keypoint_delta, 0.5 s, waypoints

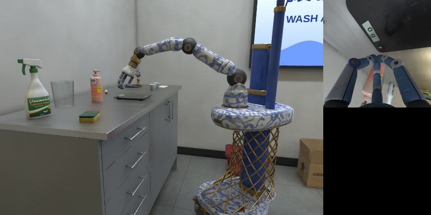R -267 191 1496, -50 86 -4, 25 11 -96, 1, tips 0 -9 147, 6 3 147, -8 5 148. Camera 1186, 0 22 98, 100 0 0

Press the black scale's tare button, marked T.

R476536497502500497499499505t500506497i493496496m508496496
